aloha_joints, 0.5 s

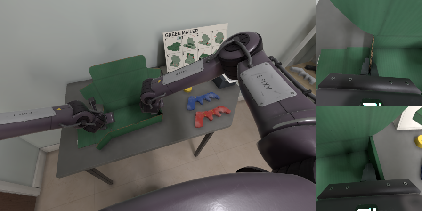R joints 91 20 -126 90 -53 -35 -18, 578 -133 33, 56 -17 -81, -8 -99 15, 0. L joints 88 30 -124 94 -35 -34 -34, 576 120 20, 58 -3 -82, -3 -100 2, 3. Torso joints 746. Base. Head -17 53. Camera 123 -23 649, 58 -18 -80, -30 -96 0
[1.535, 0.521, -2.167, 1.648, -0.605, -0.599, -0.598, 0.03, 1.594, 0.345, -2.191, 1.574, -0.923, -0.603, -0.323, 0.00, 0.746, 0.000, 0.000, 0.000, -0.301, 0.920]

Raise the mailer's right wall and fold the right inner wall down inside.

[1.505, 0.501, -2.172, 1.596, -0.633, -0.593, -0.578, 0.00, 1.524, 0.353, -2.180, 1.524, -0.907, -0.677, -0.366, 0.00, 0.745, 0.000, 0.000, -0.002, -0.301, 0.920]
